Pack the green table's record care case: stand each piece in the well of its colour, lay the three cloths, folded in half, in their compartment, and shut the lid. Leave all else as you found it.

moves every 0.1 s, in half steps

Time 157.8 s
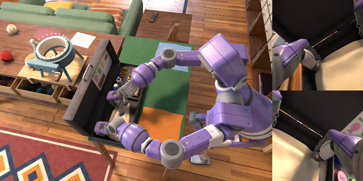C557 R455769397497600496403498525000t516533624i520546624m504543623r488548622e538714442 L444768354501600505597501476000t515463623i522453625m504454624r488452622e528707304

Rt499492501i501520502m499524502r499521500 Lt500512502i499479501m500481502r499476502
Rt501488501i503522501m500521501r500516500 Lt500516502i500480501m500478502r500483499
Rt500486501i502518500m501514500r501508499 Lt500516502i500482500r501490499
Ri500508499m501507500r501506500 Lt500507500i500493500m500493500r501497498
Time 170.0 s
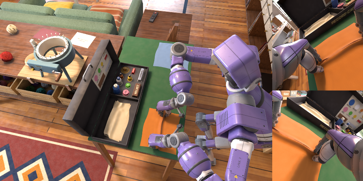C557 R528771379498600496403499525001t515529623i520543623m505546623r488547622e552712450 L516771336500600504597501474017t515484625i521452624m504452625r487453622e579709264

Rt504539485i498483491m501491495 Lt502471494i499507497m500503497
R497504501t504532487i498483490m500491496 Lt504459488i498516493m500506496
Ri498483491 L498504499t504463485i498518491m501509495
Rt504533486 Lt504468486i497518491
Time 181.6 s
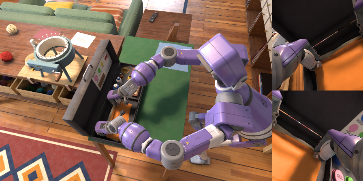C557 R456766397498600496403499524000t516531623i520545624m506546624r488547622e538712443 L445766353501600504597500476000t516467624i521454624m504455625r487453622e529705302

hold
Rt503530487i498485492m499493496r500502500 Lt503468486i497516492m501506496r500498500
Rt501517494i500503500m499504499r499508500 Lt501483494i499498500m500494499r500492500
Rt499499500i500516502m499514501r499518500 Lt500502500i500485502m500483501r499482500
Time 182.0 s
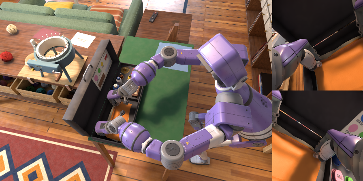C557 R456766397498600496403499524000t516534623i521548625m505548624r487552622e538712443 L445766353501600504597500476000t516465623i521450625m505451624r487449622e529705302

Rt499493501i500523502m499519502r500523502 Lt499509501i500480502m499480501r499477502
Rt499487502i500521500m499517500r501515500 Lt499514501i499481500m499482500r500485500
Rt500491502i500512500m499513501 Lt499510501i500488499m500489500
Ri500504500m500506500 Lt500503500i500496499m500496500
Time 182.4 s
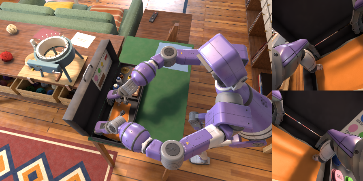C557 R456766397498600496403499524030t515524624i521570625m504568625r488569622e538712443 L445766353501600504597500476030t515476624i521431625m504431625r487431622e529705302

Ri500499500
Rt500501500
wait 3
R500494500 L500494500
R497488501 L497486501
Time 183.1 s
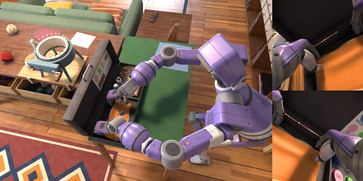C557 R456765397498600496403499524029t515525625i521569625m504569625r488570622e538711443 L445766353501600504597500476029t515475624i521431625m504431625r487431622e529705302

R497480501 L497478501
R498474499 L497472501
R497464501 L497464501
R497458501 L497458501
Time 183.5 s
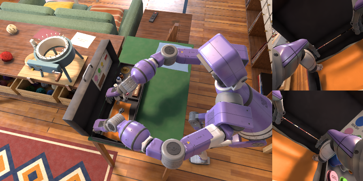C557 R455759397498600496403499524029t515525625i521569625m504569625r488570622e538709443 L444759354501600504597501476029t515475624i521431625m504431625r487431622e529702303

R503454499 L503454499
R512454497 L511454496
R525460493 L526460492
R537472490 L539470491
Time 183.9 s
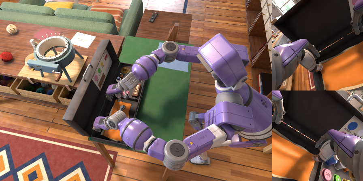C557 R459751396498600496403499524029t515525625i521569625m504569625r488570622e538704445 L448750353500600504597501476029t515475624i521431625m504431625r487431622e531698300

R546478490 L547478488
R548484490 L547484488e526496461
R543486491 L543488491
R540488489 L539490491
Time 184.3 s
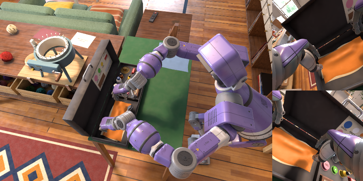C557 R468747394497600496403498524029t515525625i521569625m504569625r488570622e540701450 L457747351500600504597501476029t515475624i521431625m504431625r487431622e536696292

R532490492 L532490492
R527492492 L527492492
R520494494 L522494494
R515496496 L515496496
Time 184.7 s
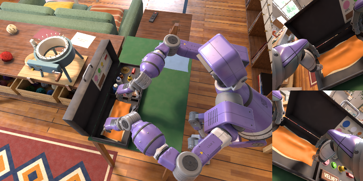C557 R473746393498600496403499524029t515525625i521569625m504569625r488570622e540699452 L463746349500600504597501476029t515475624i521431625m504431625r487431622e540695288

L507498499
hold
hold
L500500500
R504500502t500498500i500502500m500502500r500502500 L504500502t500503500i500497500m500497500r500497500
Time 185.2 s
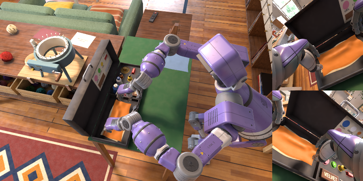C557 R474746393498600496403499524029t515525625i521569625m504569625r488570622e541699452 L463745349501600504597500476029t515475624i521431625m504431625r487431622e540695288

R514502508t500492500i500508500m500508500r500508500 L514502508t500508500i500492500m500492500r500492500
R527502518t500487500i500513500m500513500r500512500 L528502517t500514500i500486500m500486500r500487500
R544502528t500485500i500514500m500514500r500513500 L543502527t500514500i500486500m500486500r500487500
R560502537i500510500r500510500 L558502536r500490500
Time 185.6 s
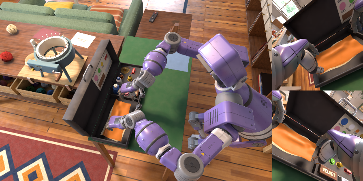C557 R479746396498600496403499524052t515514625i521580625m504581625r488581622e542698458 L468746352501600504597500476053t515487624i521419625m504419625r487419622e541694287

R570502544 L570504544r500495500
R577504549 L577504549500502500500e504498495
R579504550501502498500 L579504550e500498500
R582504551 L580504551e495496507
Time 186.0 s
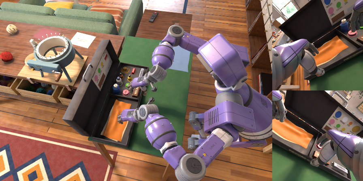C557 R495747406497600496403498524062t515508625i521585625m504585625r488586622e549698472 L484747362500600504597501475062t515492624i521415625m504415625r487414622e542694286

R580504551 L579504550
R579504550 L577504549
R574504546499502497500 L571504547
R567502542 L565504542
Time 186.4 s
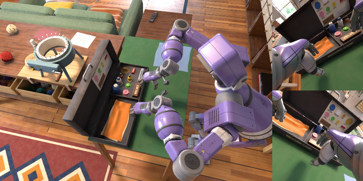C557 R511747416498600496403499525062t515508625i521585625m504585625r488586622e558698484 L500747372500600504597501475062t515492624i521415625m504415625r487414622e540691290

R556502536 L555504535500502500500
R546502529 L546504529
R534502522 L534502522e487496519
R524502515 L524502515e490502513
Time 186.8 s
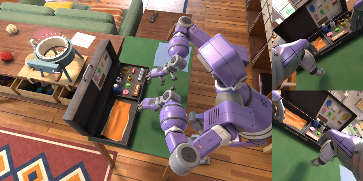C557 R521748422498600496403499525062t515508625i521585625m504585625r488586622e565699491 L510748378500600504597502475062t515492624i521415625m504414625r487414622e537689294

R512502507 L512500507
hold
hold
hold
B499499500
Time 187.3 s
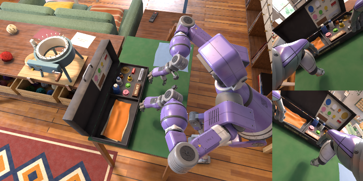C557 R523748423498600496403500525062t515508625i521585625m504585625r488586622e566699492 L511748379500600504597501475062t515492624i521415625m504414625r487414622e536689295

B497494500
B494488500
L501500503 B491482500
B488476500
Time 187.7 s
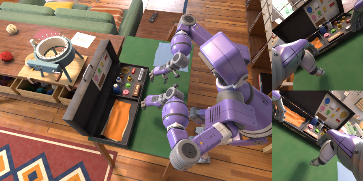C557 R526748427499600496403500525062t515508625i521585625m504585625r488586622e569699496 L514748383500600504597501475062t515492624i521415625m504414625r487414622e539689299

B486472500
B484468500
B483466499
B482464499
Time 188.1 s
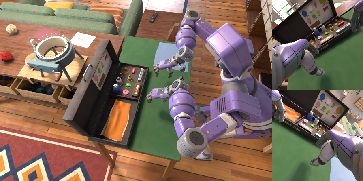C557 R534748438499600496403500526062t515508625i521585625m504585625r488586622e578699507 L522748395500600504597501475062t515492624i521415625m504414625r487414622e547689311

B482463500
B482463500
B483466500
B485469500
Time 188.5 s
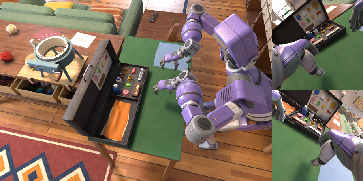C557 R544748452499600496403500526062t515508625i521585625m504585625r488586622e588699521 L533748409500600504597501474062t515492624i521415625m504415625r487414622e557689324

B487475500
B490480500
B492484500
B495490500
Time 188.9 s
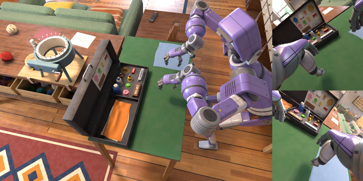C557 R551748460498600496403500526062t515508625i521585625m504585625r488586622e594699530 L539748417500600504597501475062t515492624i521415625m504415625r487414622e564689333

hold
B500497499
B501493500
B500487500
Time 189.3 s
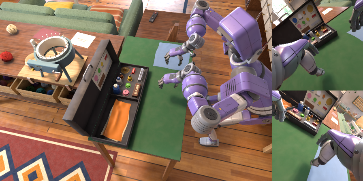C557 R551748462499600496403500526062t515508625i521585625m504585625r488586622e595699532 L539748418500600505597501474062t515492624i521415625m504414625r487414622e564689335

B500482500
B500478500
B500474500
B500470500
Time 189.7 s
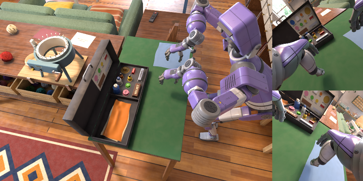C557 R553748471499600496403500526062t515508625i521585625m504585625r488586622e597699540 L541748427500600504597501474062t515492624i521415625m504414625r487414622e566689343

B500467500
B500464500
B500463500
B500462500
